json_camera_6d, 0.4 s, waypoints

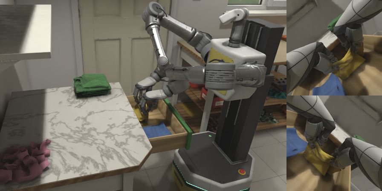R -17 37 1378, -28 90 33, -79 -2 -61, 0, tips 17 40 136, 27 54 136, 6 55 136, -11 51 132. L 12 78 1305, -32 84 44, 94 24 23, 0, tips 17 -40 135, 26 -55 136, 6 -56 137, -12 -52 132. Base. Camera 1457, 5 -87 -49
{"right": {"position": [-0.017, 0.037, 1.378], "rotation": [0.543, 0.432, -0.720, -0.791, -0.024, -0.611], "gripper": 0.000, "thumb": [0.017, 0.040, 0.136], "index": [0.027, 0.054, 0.136], "middle": [0.006, 0.055, 0.136], "ring": [-0.011, 0.051, 0.132]}, "left": {"position": [0.012, 0.078, 1.305], "rotation": [-0.082, -0.492, 0.867, 0.943, 0.242, 0.227], "gripper": 0.000, "thumb": [0.017, -0.040, 0.135], "index": [0.026, -0.055, 0.136], "middle": [0.006, -0.056, 0.137], "ring": [-0.012, -0.052, 0.132]}, "base": [0.000, 0.000, 0.000]}

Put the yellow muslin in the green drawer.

{"right": {"position": [0.002, 0.060, 1.400], "rotation": [0.543, 0.435, -0.719, -0.821, 0.093, -0.564], "gripper": 0.000, "thumb": [0.019, 0.063, 0.127], "index": [0.022, 0.043, 0.131], "middle": [0.006, 0.047, 0.132], "ring": [-0.011, 0.052, 0.132]}, "left": {"position": [0.031, 0.103, 1.326], "rotation": [-0.085, -0.495, 0.865, 0.976, 0.135, 0.172], "gripper": 0.000, "thumb": [0.019, -0.061, 0.128], "index": [0.022, -0.042, 0.131], "middle": [0.006, -0.049, 0.133], "ring": [-0.012, -0.052, 0.132]}, "base": [0.000, 0.000, 0.000]}
